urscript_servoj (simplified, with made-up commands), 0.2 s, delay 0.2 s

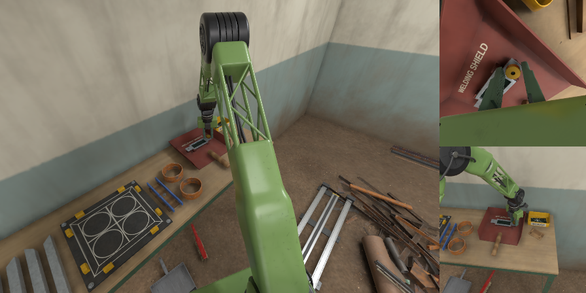R joints 5 45 98 0 37 -170, 896 -72 845, 0 0 -100, -26 -97 0, 33. Torso joints 591. Base. Camera 20 166 1523, 73 -26 -64, -34 -94 0
servoj([0.0843, 0.7884, 1.7027, -0.0074, 0.6452, -2.9620])
rq_move(174)
set_torso([0.591])
set_base([0.000, 0.000, 0.0000])

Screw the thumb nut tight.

servoj([0.0851, 0.7884, 1.7029, -0.0058, 0.6449, -2.9641])
rq_move(201)
set_base([0.000, 0.000, 0.0001])
